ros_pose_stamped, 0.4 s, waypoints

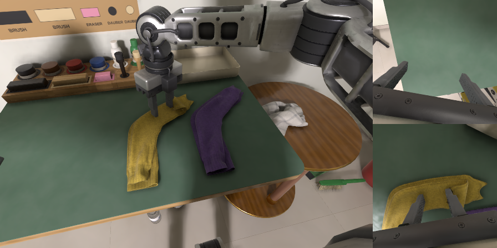R 492 -50 806, -3 5 -100, 53 -85 -5, 44. L 369 304 889, 23 -10 -97, -40 -91 0, 110. Base. Head -15 48. Camera 116 -20 1149, 65 -17 -74, -26 -97 0
right_pose: {position: {x: 0.4919, y: -0.0503, z: 0.8061}, orientation: {x: -0.961, y: -0.276, z: 0.006, w: 0.025}}
right_gripper: {position: 0.0445}
left_pose: {position: {x: 0.3689, y: 0.3040, z: 0.8886}, orientation: {x: 0.970, y: -0.205, z: 0.126, w: 0.025}}
left_gripper: {position: 0.1099}
base: {forward: 0.0000, left: 0.0000, turn_left: 0.000}
head: {pan: -0.261, tilt: 0.839}

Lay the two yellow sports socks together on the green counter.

right_pose: {position: {x: 0.5268, y: -0.1152, z: 0.8096}, orientation: {x: -0.960, y: -0.279, z: 0.010, w: 0.035}}
head: {pan: -0.262, tilt: 0.839}
